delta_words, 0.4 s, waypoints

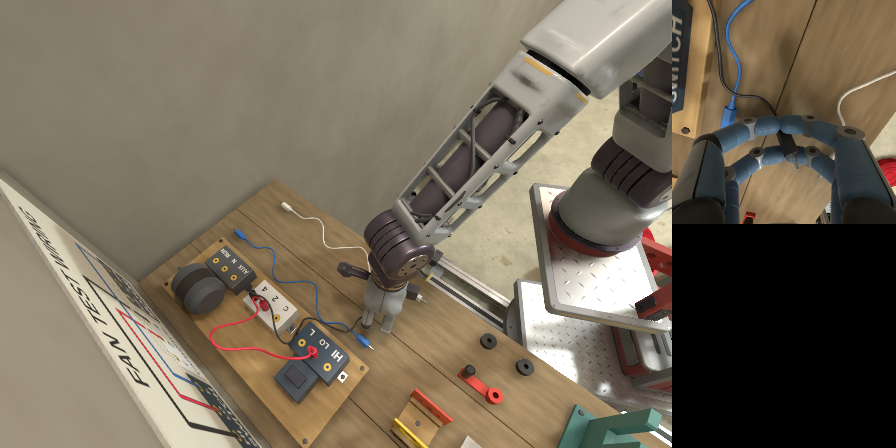R 59 633 251, -3 100 2, 33 -1 94, 0, tips 18 -11 130, 18 3 129, -18 8 130, -18 -7 130. Base. Camera 655, -4 80 60, 100 5 0

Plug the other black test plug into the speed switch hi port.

R up 15 open 7t500494501i500510500m500506500r500493500 B500500500
